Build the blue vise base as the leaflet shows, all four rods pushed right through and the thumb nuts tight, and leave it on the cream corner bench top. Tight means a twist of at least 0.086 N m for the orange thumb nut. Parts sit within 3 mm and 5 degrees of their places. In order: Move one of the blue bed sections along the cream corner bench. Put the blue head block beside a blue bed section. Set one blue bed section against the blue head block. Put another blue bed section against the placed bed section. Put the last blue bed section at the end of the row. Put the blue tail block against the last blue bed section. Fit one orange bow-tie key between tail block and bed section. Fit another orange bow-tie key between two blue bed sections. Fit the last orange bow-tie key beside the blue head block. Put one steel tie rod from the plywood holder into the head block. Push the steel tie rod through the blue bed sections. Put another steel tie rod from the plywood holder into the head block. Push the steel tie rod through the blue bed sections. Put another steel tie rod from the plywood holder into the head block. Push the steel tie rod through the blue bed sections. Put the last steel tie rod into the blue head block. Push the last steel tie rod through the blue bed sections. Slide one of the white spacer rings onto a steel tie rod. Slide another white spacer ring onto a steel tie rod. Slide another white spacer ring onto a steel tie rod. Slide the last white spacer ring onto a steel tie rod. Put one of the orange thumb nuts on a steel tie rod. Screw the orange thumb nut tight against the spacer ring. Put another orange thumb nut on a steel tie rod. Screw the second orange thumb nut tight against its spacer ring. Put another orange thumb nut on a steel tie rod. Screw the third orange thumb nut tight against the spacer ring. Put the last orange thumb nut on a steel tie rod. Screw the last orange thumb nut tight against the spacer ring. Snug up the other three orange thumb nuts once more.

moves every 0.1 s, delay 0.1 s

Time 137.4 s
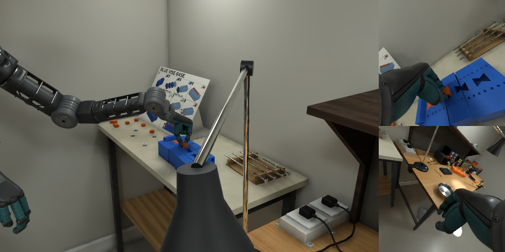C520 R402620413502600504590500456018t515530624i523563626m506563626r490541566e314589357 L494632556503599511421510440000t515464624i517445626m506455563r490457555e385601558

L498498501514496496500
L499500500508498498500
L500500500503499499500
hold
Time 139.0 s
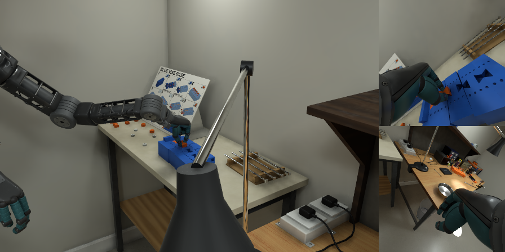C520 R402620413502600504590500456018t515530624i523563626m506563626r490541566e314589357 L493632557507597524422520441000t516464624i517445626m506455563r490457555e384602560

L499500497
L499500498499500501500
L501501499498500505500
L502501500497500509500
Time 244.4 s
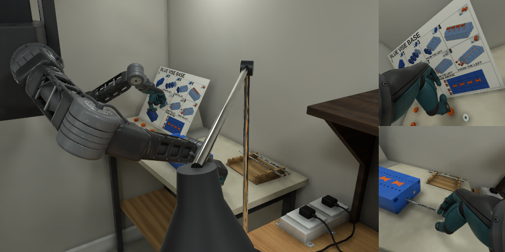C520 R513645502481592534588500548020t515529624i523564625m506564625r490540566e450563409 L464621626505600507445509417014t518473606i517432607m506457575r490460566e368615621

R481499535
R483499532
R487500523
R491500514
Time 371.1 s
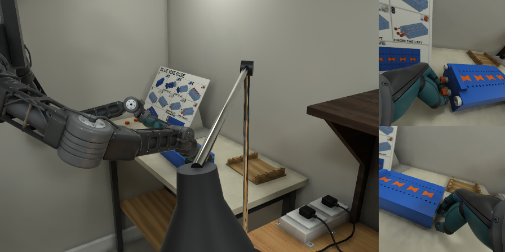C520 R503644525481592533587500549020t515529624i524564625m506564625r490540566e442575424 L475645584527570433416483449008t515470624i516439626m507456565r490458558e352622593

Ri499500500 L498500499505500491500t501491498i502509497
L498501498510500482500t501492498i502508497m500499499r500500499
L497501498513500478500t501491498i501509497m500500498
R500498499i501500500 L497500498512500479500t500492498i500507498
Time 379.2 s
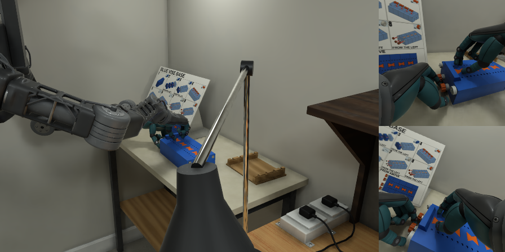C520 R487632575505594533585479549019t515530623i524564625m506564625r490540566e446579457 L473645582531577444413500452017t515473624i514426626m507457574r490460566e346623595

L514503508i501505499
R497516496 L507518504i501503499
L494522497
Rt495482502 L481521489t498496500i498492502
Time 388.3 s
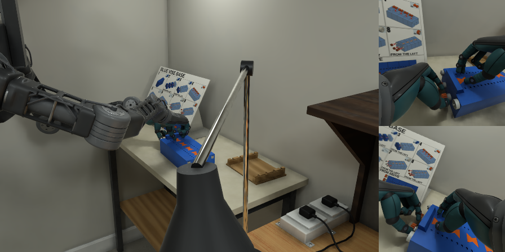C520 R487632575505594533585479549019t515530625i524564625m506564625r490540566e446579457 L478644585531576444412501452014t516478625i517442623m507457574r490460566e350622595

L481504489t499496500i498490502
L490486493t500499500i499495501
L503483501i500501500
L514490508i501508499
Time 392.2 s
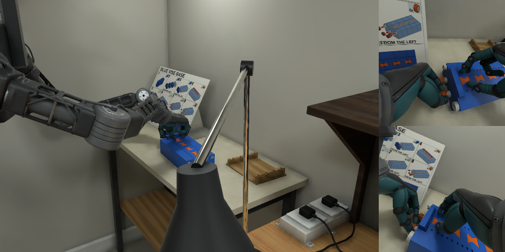C520 R487632575505594533585479549020t515530624i524564625m506564625r490540566e446579457 L477643585504571430418462457005t515470624i516443623m507457572r490460564e365616598

L494508495503501495500r500499498
L494508495506500489500i500498501
L494508495508500486500
L494507495509501485500
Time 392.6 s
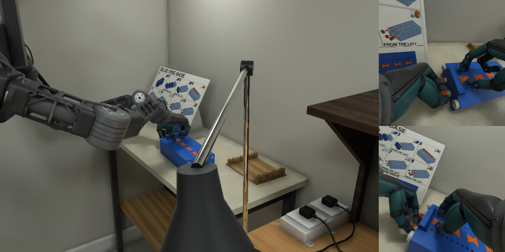C520 R487632575505594533585479549019t515530624i524564625m506564625r490540566e446579457 L477643585515575435414478454006t516470624i516441624m507457570r490459562e358619597

Rt496483503 L494507495509501484500i500502500
L494506495509500484500t498494499i500504499m500500499r500500499
L494507496509500484500t498493498i501505498m500499498
L495507496509500484500t498492498i501506498r500500499
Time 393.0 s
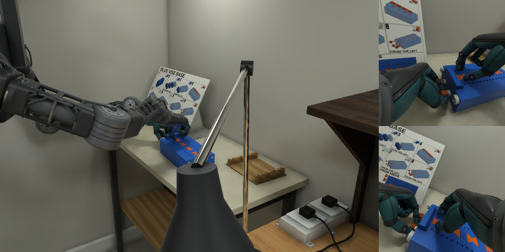C520 R487632575505594533585479549019t515531625i524564625m506564625r490540566e446579457 L476643584533577445412505453006t517469624i516441624m507456569r490459561e348623595

L495507496509500484500t498490498i501507498m500500498r500500498
L495507496509500484500
Rt496482501 L495508496509500483500t498488497i501509497m500500498r500499498
L496508496508500484500
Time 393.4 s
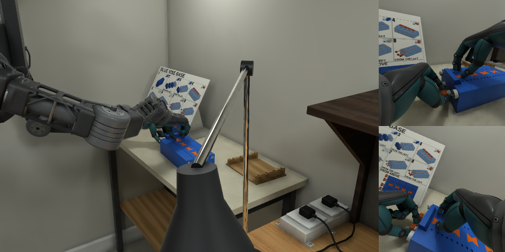C520 R487632575505594533585479549018t515531625i524564625m506564625r490540566e446579457 L476643584549574454415528455006t517469624i517441624m507456567r490459559e342624593

L497507497506500491500t498486496i502511496m500499498r500499499
Rt496481502 L498507498t498485495i502512495r500500499
Lt498485495i502514495m500500498r500500499
L499507498500500500500
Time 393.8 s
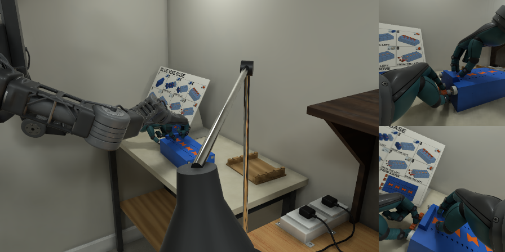C520 R487632575505594533585479549019t515531623i524564625m506564625r490540566e446579457 L476643584558570458419541457006t517469624i517441624m507455565r490458558e338625593

hold
Lt497484495i501514494r500499499
L498501499500500500500
hold
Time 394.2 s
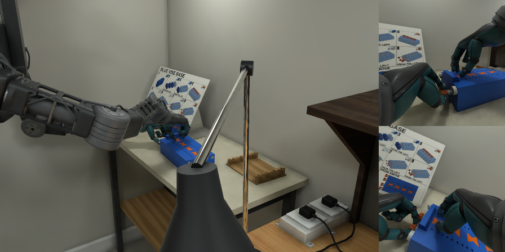C520 R487632575505594533585479549019t515531623i524564625m506564625r490540566e446579457 L476643584558570458420541457005t516469624i517442624m507456564r490457557e337625593

hold
Rt495481502
hold
Rt495480502 L498501499
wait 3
L498501499
hold
hold
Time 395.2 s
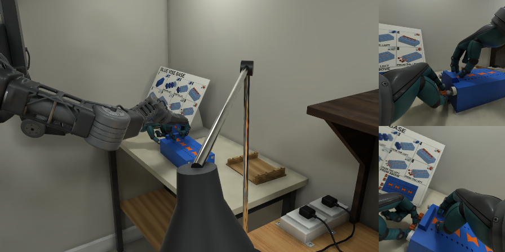C520 R487632575505594533585479549019t516530623i524564625m506564625r490540566e446579457 L475643584558570458420541457005t514468624i516442623m507456563r490457556e337625593

Rt494481503
Lt500487496i502512496m500499499
L499504499500500501500t500494499i501505499
Rt495480502 L499507499t500501500i500499500m500501500
L499508499500500502500t500503500i500498500m500501501
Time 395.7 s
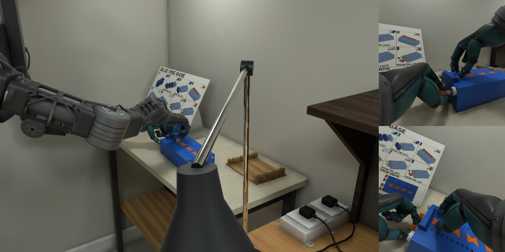C520 R487632575505594533585479549019t515531625i524564625m506564625r490540566e446579457 L476643584558570458420541457007t515470624i516441624m507455563r490457556e337625592

Lt499503500i500497500
Rt495480501
L498504498499500501500
hold
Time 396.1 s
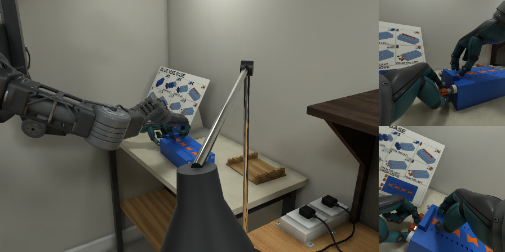C520 R487632575505594533585479549019t515530624i524564625m506564625r490540566e446579457 L476645584557571458419540457011t515473624i516437624m507456564r490457556e338625592

hold
L499501499495500510500i500501499
L500501500489500520500
L502500501487500525500i500502499
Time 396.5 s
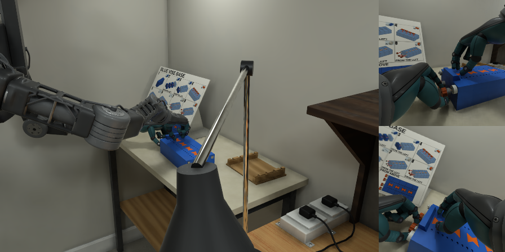C520 R487632575505594533585479549019t515531624i524564625m506564625r490540566e446579457 L476645584550573454416529455012t515473624i516437624m507456564r490457556e339625592

L501501501487500525500
L501502501487500525500i500502500
L500502500486500525500
Rt495481502 L500505500486501526500
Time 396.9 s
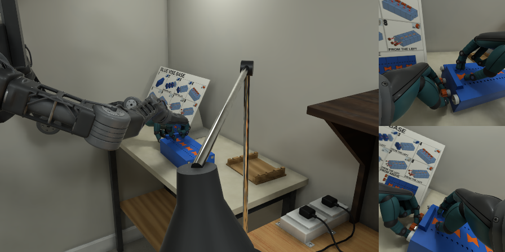C520 R487632575505594533585479549020t515530624i524564625m506564625r490540566e446579457 L477644584523576439412489453011t514473624i517440623m507456564r490457556e352622595

L499508499487501525500i498493502m499501511r500503510
L497509497492501517500t501492498i499498501m499501510r500503509
Lt502485496i500502499m500500504r500501504
Lt502483495i501506498m500500497r500500497
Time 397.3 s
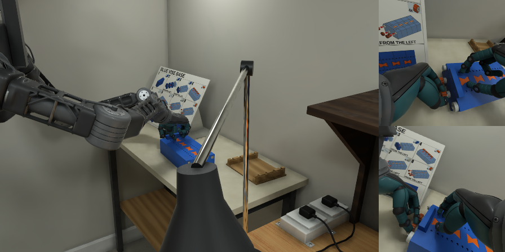C520 R487632575505594533585479549020t515529624i524564625m506564625r490540566e446579457 L477643585504570429419461457003t515468623i517444623m506457572r490459564e365616598

Rt496483501 L494511495500500501500t501492498i500500499r500500497
Lt499501500i499495501m500500497r500500497
Rt496484502 Lm500499498r500499499
Lm500499500
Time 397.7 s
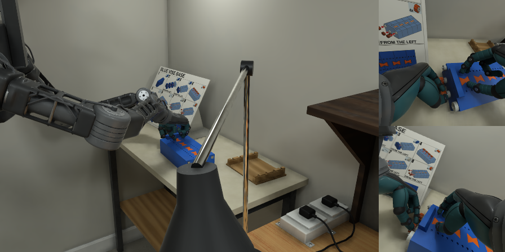C520 R487632575505594533585479549020t515529624i524564625m506564625r490540566e446579457 L477643585505570429418462457002t516467623i517444623m506456568r490459560e365616597

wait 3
Rt497484502
hold
hold
L495505497i499496501r500500501
Rt497485502 L495500497501501500500i500499500
Rt496485502 L494501497506501490500t500501500r500500499
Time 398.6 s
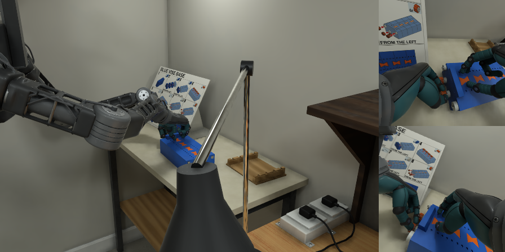C520 R487632575505594532585479549020t516530624i524564625m506564625r490540566e446579457 L477642585504570429419461457003t516467623i517442623m506456569r490459561e365616598

L493502496512501479500r500500499
L492504494515500473500
L492504494514500473500
L494506495509500482500
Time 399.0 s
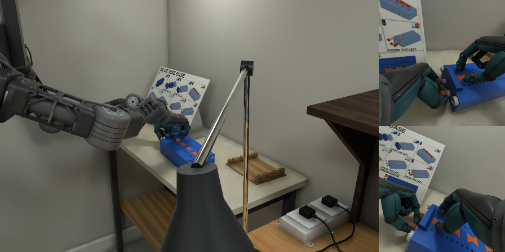C520 R487632575505594533585479549019t515531624i524564625m506564625r490540566e446579457 L476643584526577442412495453005t516468623i517440623m506456569r490459560e354621596

L496508497
Li500504499
Li500505499
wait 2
Li501505498
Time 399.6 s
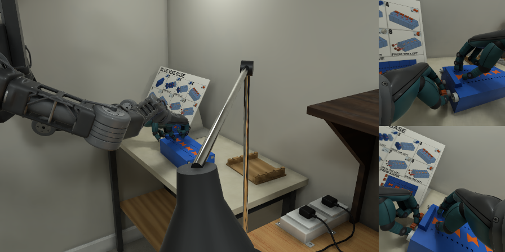C520 R487632575505594532585479549019t515531624i524564625m506564625r490540566e446579457 L476643584535576446412507453006t517469623i517440623m506456569r490459560e347623594

Lt499499500i501506498
Rt496483502
Lt499498500
Li501506498
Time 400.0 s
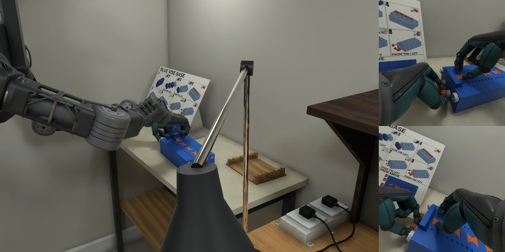C520 R487632575505594532585479549019t515530624i524564625m506564625r490540566e446579457 L476643584535576446412507453006t517470623i518441623m506456569r490459560e347623594

L496502497501501499500i500506498
L496498497502501498500i500506498
L496498497501500498500t499497499
hold
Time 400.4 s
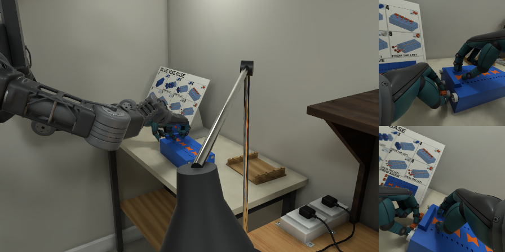C520 R487632575505594533585479549019t516530624i524564625m506564625r490540566e446579457 L476642584537576447412510454005t516469623i517442623m506456569r490459560e347623594

Rt495484503 Lt500497499i501506498
hold
hold
Rt495483502 Lt500499500
